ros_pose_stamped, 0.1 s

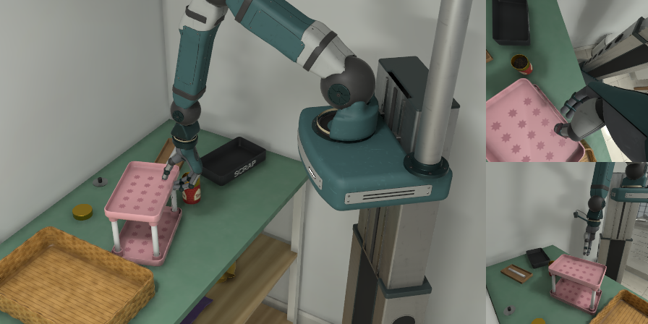R 430 -274 218, 64 -15 -76, -75 12 -65, 22, tips 15 28 124, 21 65 125, 4 65 126. Base. Camera 495 1220 1289, -14 -81 -56, -99 17 0
pose: {position: {x: 0.4297, y: -0.2736, z: 0.2178}, orientation: {x: -0.600, y: 0.719, z: -0.279, w: 0.210}}
gripper: {position: 0.0220}
thumb: {thumb_x: 0.0152, thumb_y: 0.0281, thumb_z: 0.1244}
index: {index_x: 0.0211, index_y: 0.0650, index_z: 0.1252}
middle: {middle_x: 0.0041, middle_y: 0.0652, middle_z: 0.1257}
base: {forward: 0.0000, left: 0.0000, turn_left: 0.000}

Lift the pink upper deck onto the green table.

pose: {position: {x: 0.4357, y: -0.2814, z: 0.2201}, orientation: {x: -0.564, y: 0.761, z: -0.258, w: 0.189}}
gripper: {position: 0.0222}
thumb: {thumb_x: 0.0151, thumb_y: 0.0282, thumb_z: 0.1244}
index: {index_x: 0.0211, index_y: 0.0653, index_z: 0.1258}
middle: {middle_x: 0.0041, middle_y: 0.0650, middle_z: 0.1257}
base: {forward: 0.0001, left: 0.0000, turn_left: 0.001}
